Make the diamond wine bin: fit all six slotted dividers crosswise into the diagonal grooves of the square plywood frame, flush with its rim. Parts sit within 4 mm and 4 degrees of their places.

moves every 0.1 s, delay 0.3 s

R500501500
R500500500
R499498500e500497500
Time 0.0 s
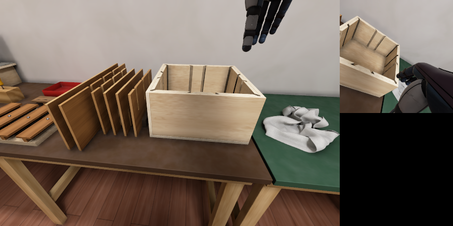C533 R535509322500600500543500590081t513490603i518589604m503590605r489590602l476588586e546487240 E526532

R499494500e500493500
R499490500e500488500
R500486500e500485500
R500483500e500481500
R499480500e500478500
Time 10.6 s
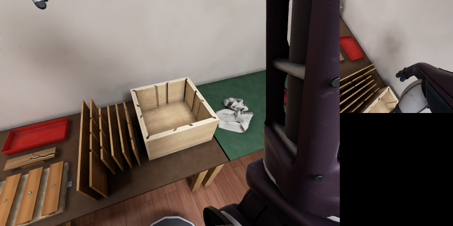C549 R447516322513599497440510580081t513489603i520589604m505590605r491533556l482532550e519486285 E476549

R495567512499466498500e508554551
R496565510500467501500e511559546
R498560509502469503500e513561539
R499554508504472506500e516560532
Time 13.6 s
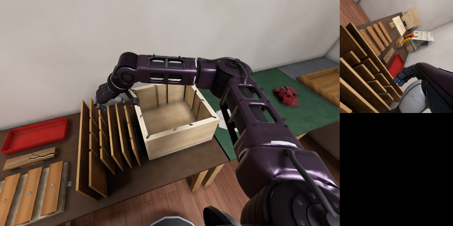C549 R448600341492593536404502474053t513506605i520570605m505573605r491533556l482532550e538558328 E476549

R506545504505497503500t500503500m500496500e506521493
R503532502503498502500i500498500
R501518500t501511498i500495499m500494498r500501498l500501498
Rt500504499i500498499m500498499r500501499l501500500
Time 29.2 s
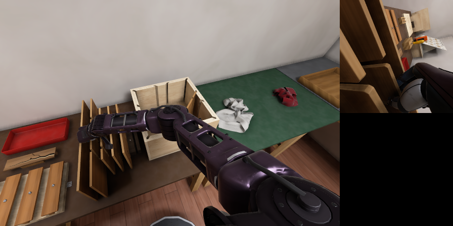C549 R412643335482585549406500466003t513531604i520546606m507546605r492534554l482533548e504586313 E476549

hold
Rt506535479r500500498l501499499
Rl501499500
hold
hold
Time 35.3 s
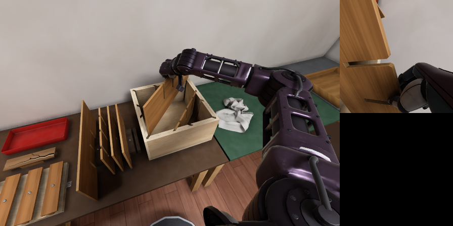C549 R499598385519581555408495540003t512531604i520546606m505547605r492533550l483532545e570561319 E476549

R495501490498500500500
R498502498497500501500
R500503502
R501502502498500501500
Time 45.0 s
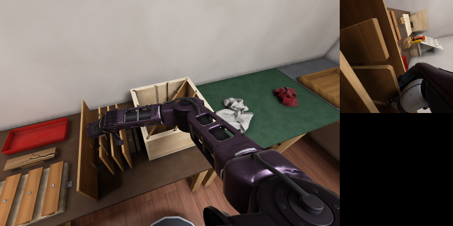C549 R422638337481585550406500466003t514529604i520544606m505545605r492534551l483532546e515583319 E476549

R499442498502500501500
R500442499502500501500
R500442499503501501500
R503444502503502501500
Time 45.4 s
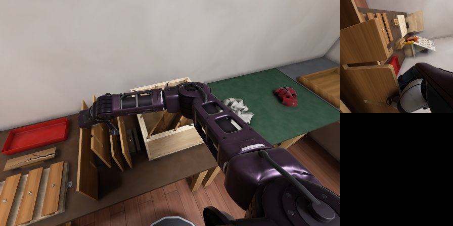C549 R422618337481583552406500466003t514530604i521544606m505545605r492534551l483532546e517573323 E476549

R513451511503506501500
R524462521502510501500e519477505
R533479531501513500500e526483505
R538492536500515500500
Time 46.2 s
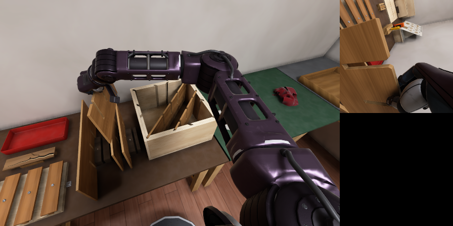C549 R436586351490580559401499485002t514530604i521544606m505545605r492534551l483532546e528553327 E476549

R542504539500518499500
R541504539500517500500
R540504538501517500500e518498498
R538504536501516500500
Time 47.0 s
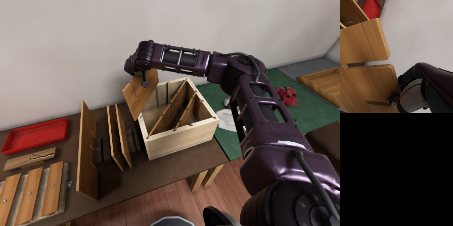C549 R468591382517580558405499530002t514530604i521545606m505545605r492534551l483532546e545556327 E476549

R508501507
hold
R500500499500500500500
hold
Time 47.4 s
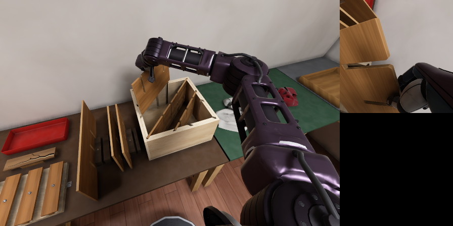C549 R477591390525580555409499542002t514530604i521545606m505545605r492534551l483532546e547556327 E476549

hold
R498502498502498502500
R498505498503497503500
R498509498503497503500
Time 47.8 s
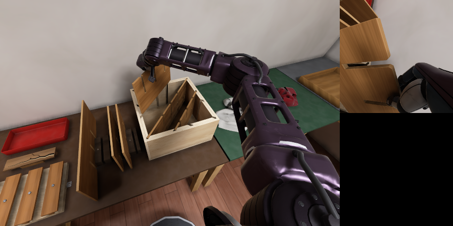C549 R477592391525580555409499542002t514530604i521545606m505545605r492534551l483532546e547557327 E476549

R498510498503498502500
R497512498
R497512498
R497508495
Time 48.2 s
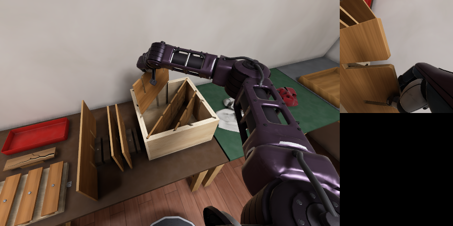C549 R476594391520579558408495539002t514530604i521545606m505545605r492534551l483532546e548558327 E476549

R497504492
R498502493500500501500
R500503497499500501500
R501505501497500502500
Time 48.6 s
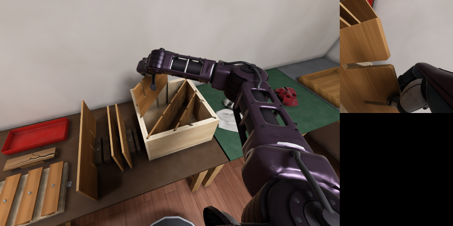C549 R476598390519578559408494539002t514530604i521545606m505545605r492534551l483532546e549561326 E476549

R502505504496500502500
R501504503
hold
hold
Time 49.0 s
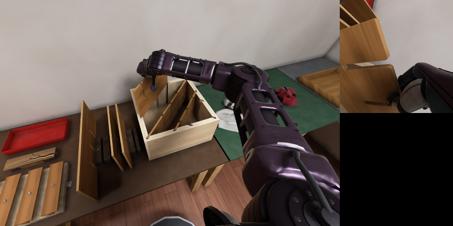C549 R476599389518580557408493539002t513530604i521544606m505545605r492534551l483532546e549562326 E476549

hold
hold
hold
R499500498
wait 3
R500504499
R501512500499500501500
R502522501498500501500
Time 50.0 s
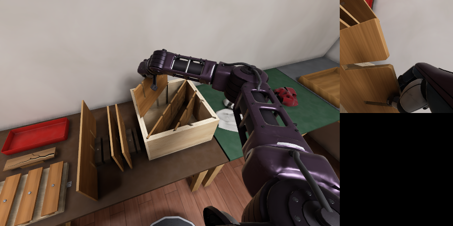C549 R476600390517581556408493539002t513530604i521544606m505545605r492534551l483532546e549562326 E476549

R501530501
R500535499
R499538499
R499538498
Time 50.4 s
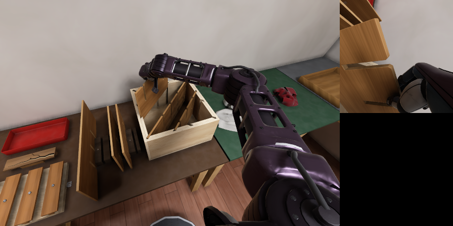C549 R477605391516582554408493539002t513530604i521545606m505545605r492534551l483532546e549564326 E476549

R499539498500500500500
R499539498
R499540499
R499538499500500500500
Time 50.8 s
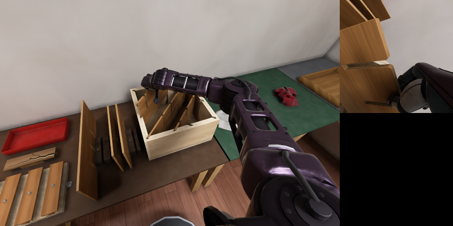C549 R477620391517583554408493539002t513530604i521545606m505545605r492534551l483532546e547572325 E476549

R499534499
R500527499
R500520498
R500511499
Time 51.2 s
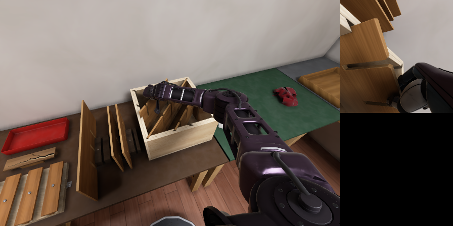C549 R477634391516583554408493539002t513530604i521545606m505545605r492534551l483532546e544580323 E476549

R499505499
hold
hold
R500501499499500500500t503527487i495484493m499487493l499500500
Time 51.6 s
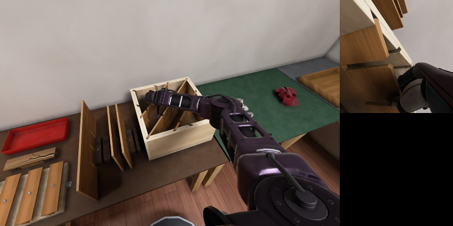C549 R477642391516583554408493539002t513530604i521545606m505545605r492534551l483532546e541584321 E476549

Rt501510497i498494498m500495498l499500500
R500501499498500501500t500499500i499501500m500501500l501500500
Rt499497500i500504500m498503500l501500500
R500501499498500501500t500496500i500507501m499505500
R499499499t500488499i499517498m499514499r500500502l500500501
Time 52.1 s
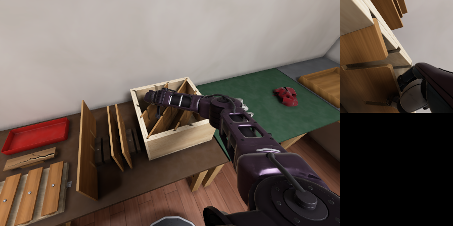C549 R477642391516583553408493539003t514529604i522545606m507545605r492534550l482532546e541584321 E476549

R499491498499500500500t500490500i499513499r500499502
R498481496t499495500i499508498m500508500r500499502l500501503
R497472495i500501500r500500502
R497468494r500500502
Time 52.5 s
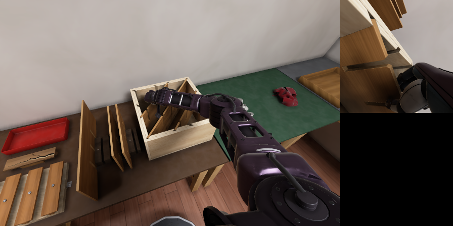C549 R477642390515585551408493540016t513524604i521552607m505552605r492534551l482532546e541583321 E476549

R497472494499500500500l500500501
R498479495r500500502l500500501
R498489497l500500501
Rr500501501
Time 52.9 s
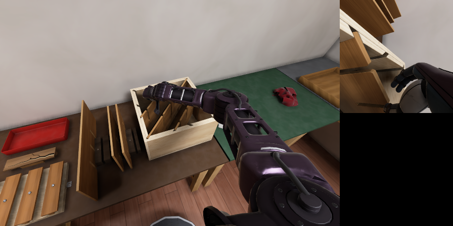C549 R476633389515585551408493539029t513518604i520560605m505560605r492533554l482533548e544579323 E476549

hold
hold
B500499501
B499496507
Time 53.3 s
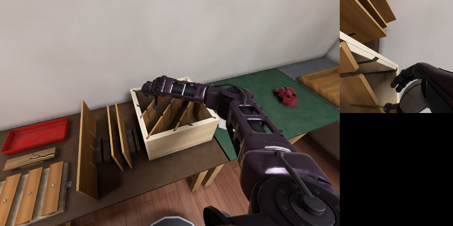C549 R475627388515585550408493540028t512519604i520560606m505560605r492533555l482533549e546576324 E476549

B498489520
B497481534
B496473547
B495467558
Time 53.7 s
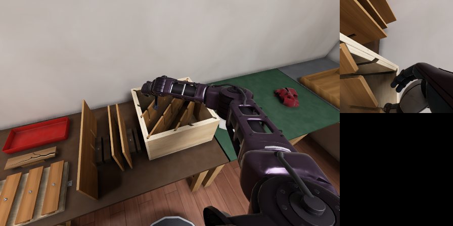C549 R475627388515585550408493540028t512519604i520560606m505560605r492534555l482533550e546576323 E476549

B494462567
B494459573
B495457576
B495458574
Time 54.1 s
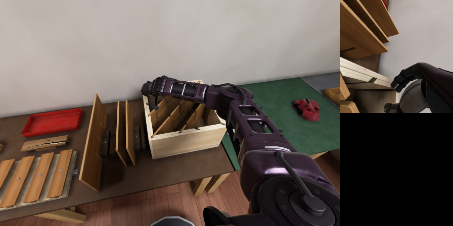C549 R475627388515585550408493540028t512519604i520560606m505560605r492534555l482533550e546576324 E476549

B495459573
B495463567
R499500499 B495468557
B496474546
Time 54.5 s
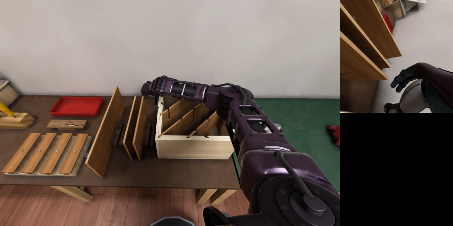C549 R475627388515585550408493540028t512519604i520560606m505560605r492534555l482533550e546576322 E476549

R499500499 B497482533
B498489519
hold
hold
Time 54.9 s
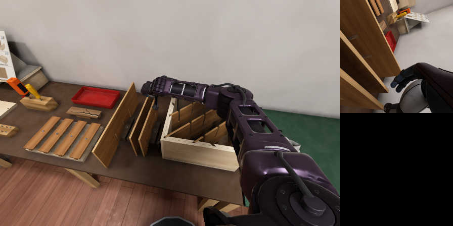C549 R475627388515585550408493540028t512519604i520560606m505560605r492534555l482533550e545576323 E476549

hold
hold
hold
R499500499
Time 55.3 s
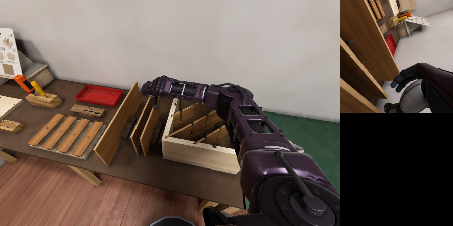C549 R475627388515585550408493540028t512519604i520560606m505560605r492534555l482533550e546576324 E476549

R489499495499499500500
R467497487497496501500e479492505
R442493477495492501500e461483508
R432488471495490501500e453478508
R444488473496492500500e462480504
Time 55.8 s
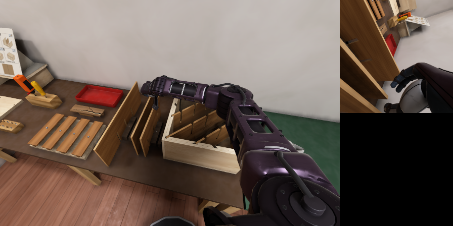C549 R474627387515585550408493539028t512519604i520560606m505560605r492534555l482533550e545576324 E476549

R468492483e476488502
R489497493
hold
R500501499500499500500
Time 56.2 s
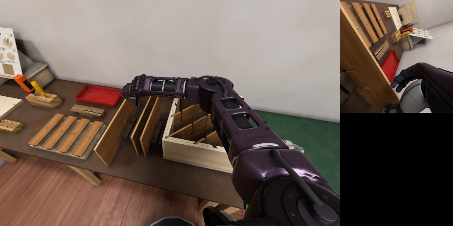C549 R452623378509589546405495529028t512519604i520560606m505560605r492534555l482533550e530570326 E476549

hold
R497501498
R487503494500499499500
R475507487500497498500
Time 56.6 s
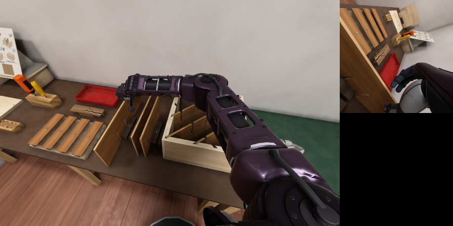C549 R449622376509589545404495528028t512519604i520560606m505560605r492534555l482533550e528568326 E476549

R464513482501495497500
R461518480501495496500
R469520483501496497500
R480518489
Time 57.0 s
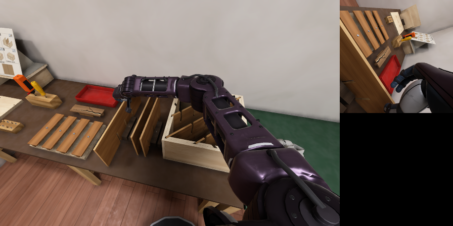C549 R444623374509589545404496526028t512519604i520560606m505560605r492534555l482533550e523569325 E476549

R492512495500499500500
hold
hold
hold
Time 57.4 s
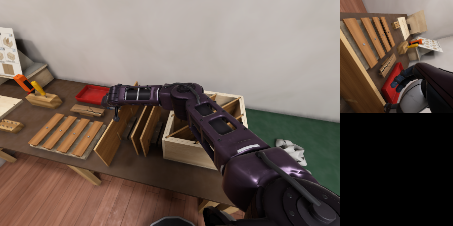C549 R433630368510588547402500521028t512519604i520560606m505560605r492534555l482533550e512573321 E476549

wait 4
R500509503501500499500t500505500i500494500m500495500
R501517506
R501523506i500494500m500495500
R501523505501500500500t500504500i500494500m500495500
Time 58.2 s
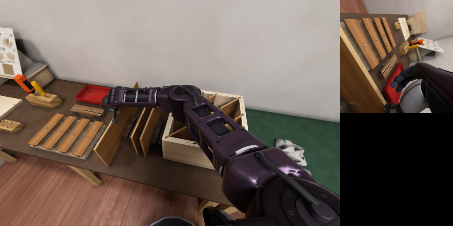C549 R432631368510588546402500521028t512519604i520560606m505560605r492534555l482533550e511574321 E476549

R501521503t500503500i500494500m500495500
R501518502t500503500i500493500m500495500
R500510501502500500500t500504500i500493499m500494499
Rt500504500i500493499m500494499
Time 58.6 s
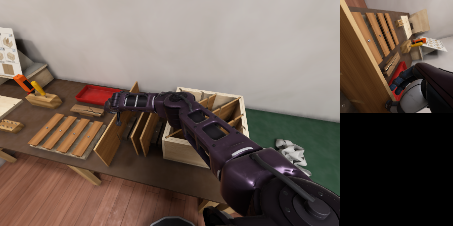C549 R433640370510587547402500521015t513524604i520552606m505553606r492534555l482533550e508578318 E476549

R499501499502500499500t500502500i500496500m500495500
R500501499502500499500t500499500i499499500m500496501
Rt500503499i499497499m500501500
R500501500502500500500t502518494i497491496m500495496r500500499l500500499
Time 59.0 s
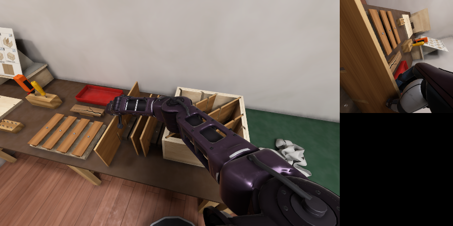C549 R433643371510587549402500521007t513527605i521545606m505546605r492534555l482533550e506581317 E476549

Rt504531486i496486493m499489492r500500497l501500498
Rt505537480i494481490m499484490
Rl501501498
Ri495480490m499484490r500500498l501500498
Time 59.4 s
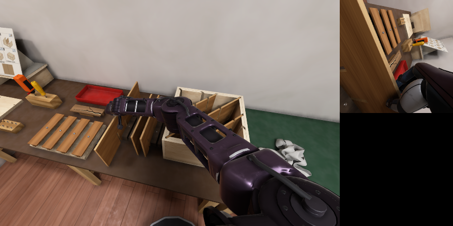C549 R433643371511585551402500521004t513528604i520544606m505545605r492534555l482533549e506581316 E476549

Rr500500498
Rl501499499
hold
hold
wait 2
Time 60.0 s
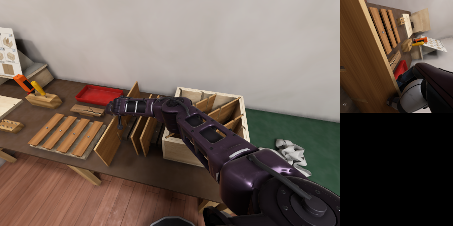C549 R433643371511585551402500521003t513529604i521544606m505544604r492534551l483533546e506581316 E476549

Ri494481490
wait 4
R500494501
R501485503e503487507
R501474502
R501464500500501500500
R499454498
R499445499500502500500
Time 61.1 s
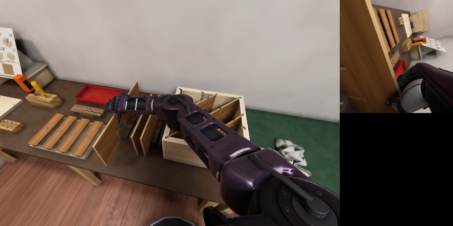C549 R433640372511585551402500521003t513529604i520544606m505545604r492534551l483532546e507579317 E476549

R499442499500502501500
R500439499
R500438499501502501500e506464507
R501439498e505462505
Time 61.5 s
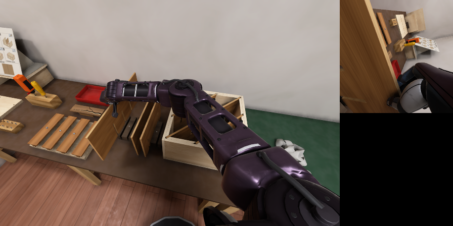C549 R433624372511585551402500522003t512529604i520544606m505545605r492534551l483532546e511570322 E476549

R507442498500500500500
R517446497500498500500
R534459497500494500500
R549475497500491500500
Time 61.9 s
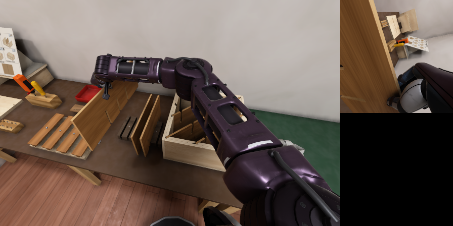C549 R433597372511585551403498525003t512529604i520544606m505545605r492534551l483532546e514556325 E476549

R560490497500489500500
R562498496500488500500e569501498
R562502495500487500500e566501493
R562502495500487500500
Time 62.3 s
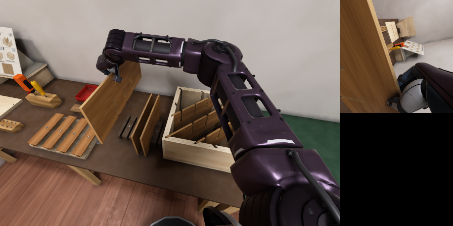C549 R447583371507585552401498516003t512529604i520544606m505545605r492534551l483532546e528548327 E476549

R562503496500487500500
R562502496500487499500
R561502496499488499500
R561502496499488500500
